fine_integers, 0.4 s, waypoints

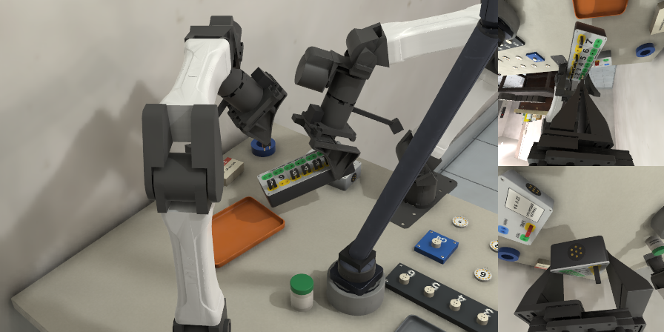R 184 -163 107, 18 35 -92, -87 49 1, 70. L 239 -31 211, -20 -62 -76, 92 -39 7, 5. Camera -437 639 846, 59 -55 -59, -71 -70 -6
18368,-16283,10652,-14029,24024,3069,6975,23879,-3087,21068,21846,14065,-7407,508

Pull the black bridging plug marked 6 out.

18387,-15995,10189,-10676,24804,2344,5957,24392,-1215,19602,20160,16419,-6727,0
